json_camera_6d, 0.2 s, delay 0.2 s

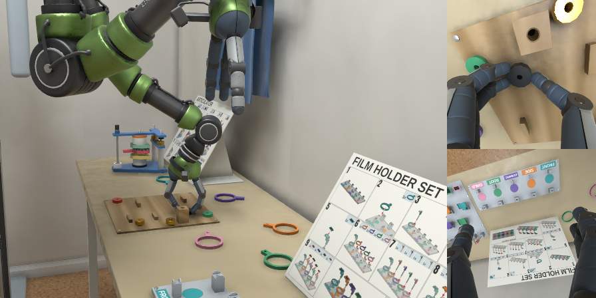R 5 -77 721, -3 97 22, -21 -22 95, 126, tips 0 -75 146, 12 74 147, -12 74 147. L -106 167 1367, 2 98 22, -100 2 0, 26, tips 0 21 145, 12 -23 146, -12 -22 146. Base. Camera 481, 3 -98 -22
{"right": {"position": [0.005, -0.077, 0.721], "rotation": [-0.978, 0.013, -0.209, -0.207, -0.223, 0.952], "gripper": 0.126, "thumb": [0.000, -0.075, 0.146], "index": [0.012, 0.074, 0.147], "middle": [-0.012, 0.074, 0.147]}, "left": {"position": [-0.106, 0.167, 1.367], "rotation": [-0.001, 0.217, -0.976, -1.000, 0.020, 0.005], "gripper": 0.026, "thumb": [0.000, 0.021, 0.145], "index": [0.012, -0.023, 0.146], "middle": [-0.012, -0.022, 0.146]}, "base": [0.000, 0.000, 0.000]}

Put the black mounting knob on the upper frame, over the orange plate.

{"right": {"position": [0.005, -0.077, 0.721], "rotation": [-0.978, 0.013, -0.209, -0.207, -0.223, 0.953], "gripper": 0.126, "thumb": [0.000, -0.075, 0.146], "index": [0.012, 0.074, 0.147], "middle": [-0.012, 0.074, 0.147]}, "left": {"position": [-0.107, 0.152, 1.366], "rotation": [0.026, 0.218, -0.976, -0.999, 0.024, -0.021], "gripper": 0.010, "thumb": [0.000, 0.000, 0.136], "index": [0.012, -0.004, 0.139], "middle": [-0.012, -0.004, 0.140]}, "base": [0.000, 0.000, 0.000]}
